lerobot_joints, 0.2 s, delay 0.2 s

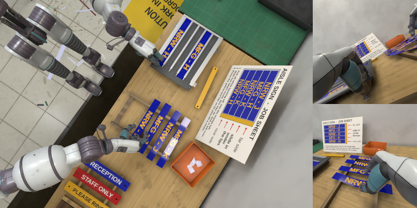R joints 60 56 -79 110 40 -31 80, 629 -106 71, -2 59 -81, 100 4 1, 25, tips 21 26 153, 22 90 154, 8 54 93. L joints -10 33 -18 130 -28 -42 56, 520 211 62, 60 -1 -80, -80 -2 -60, 0, tips 30 -55 100, 25 -62 154, 8 -54 93. Torso joints 563. Base. Camera 670 -19 1041, -4 6 -100, 83 55 0
{"right_j1.pos": 60.0, "right_j2.pos": 56.0, "right_j3.pos": -79.1, "right_j4.pos": 110.0, "right_j5.pos": 39.9, "right_j6.pos": -30.8, "right_j7.pos": 79.9, "right_grip.pos": 21, "right_thumb_x.pos": 21.3, "right_thumb_y.pos": 26.1, "right_thumb_z.pos": 153.4, "right_index_x.pos": 22.2, "right_index_y.pos": 89.7, "right_index_z.pos": 154.5, "right_middle_x.pos": 8.3, "right_middle_y.pos": 54.0, "right_middle_z.pos": 92.8, "left_j1.pos": -9.5, "left_j2.pos": 33.0, "left_j3.pos": -17.6, "left_j4.pos": 129.6, "left_j5.pos": -28.4, "left_j6.pos": -41.8, "left_j7.pos": 55.7, "left_grip.pos": 0, "left_thumb_x.pos": 29.6, "left_thumb_y.pos": -54.8, "left_thumb_z.pos": 99.6, "left_index_x.pos": 25.4, "left_index_y.pos": -62.2, "left_index_z.pos": 154.4, "left_middle_x.pos": 8.2, "left_middle_y.pos": -54.4, "left_middle_z.pos": 93.2, "t1.pos": 563.5, "forward.pos": 0.0, "left.pos": 0.0, "turn_left.pos": 0.0}

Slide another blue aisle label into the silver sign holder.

{"right_j1.pos": 60.0, "right_j2.pos": 56.1, "right_j3.pos": -79.0, "right_j4.pos": 110.1, "right_j5.pos": 39.9, "right_j6.pos": -30.8, "right_j7.pos": 79.9, "right_grip.pos": 21, "right_thumb_x.pos": 21.3, "right_thumb_y.pos": 26.3, "right_thumb_z.pos": 153.7, "right_index_x.pos": 21.4, "right_index_y.pos": 90.0, "right_index_z.pos": 154.5, "right_middle_x.pos": 8.2, "right_middle_y.pos": 54.0, "right_middle_z.pos": 92.4, "left_j1.pos": -8.1, "left_j2.pos": 34.5, "left_j3.pos": -17.4, "left_j4.pos": 132.7, "left_j5.pos": -25.2, "left_j6.pos": -45.5, "left_j7.pos": 53.7, "left_grip.pos": 0, "left_thumb_x.pos": 30.0, "left_thumb_y.pos": -54.8, "left_thumb_z.pos": 100.1, "left_index_x.pos": 26.1, "left_index_y.pos": -58.3, "left_index_z.pos": 153.4, "left_middle_x.pos": 8.2, "left_middle_y.pos": -54.4, "left_middle_z.pos": 93.2, "t1.pos": 563.4, "forward.pos": 0.0, "left.pos": -0.1, "turn_left.pos": 0.0}
